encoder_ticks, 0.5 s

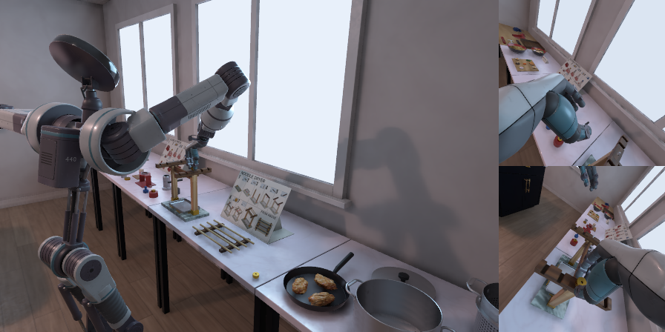R joints 135 27 -139 108 -46 18 153, 628 10 1110, 0 0 -100, 33 94 0, 16, tips 21 37 153, 33 73 154, 8 74 154. L joints 72 97 -65 129 40 -36 126, 615 432 1229, 58 -58 -58, -70 -71 0, 47, tips 21 -24 153, 30 -91 155, 6 -91 154. Torso joints 547. Base. Camera -675 -1155 1577, 83 50 -26, 53 -85 3
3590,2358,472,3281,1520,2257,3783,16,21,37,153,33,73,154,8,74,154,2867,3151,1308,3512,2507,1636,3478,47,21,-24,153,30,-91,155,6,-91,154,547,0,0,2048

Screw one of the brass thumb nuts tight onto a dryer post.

3586,2362,477,3280,1519,2262,3775,2,23,52,149,32,65,152,8,68,152,2867,3151,1309,3512,2507,1635,3478,46,21,-24,153,30,-91,155,6,-91,154,547,0,0,2048
